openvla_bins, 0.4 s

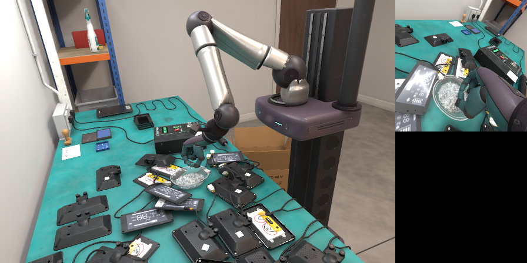R -24 125 914, -12 96 25, -67 -26 69, 0, tips 18 39 106, 19 52 107, 7 43 70, -10 41 62, -21 40 56. Camera 554, -7 -91 -41

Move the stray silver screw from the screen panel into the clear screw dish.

128 128 128 127 128 128 0 128 128 128 128 128 128 128 128 128 128 128 128 128 128 128
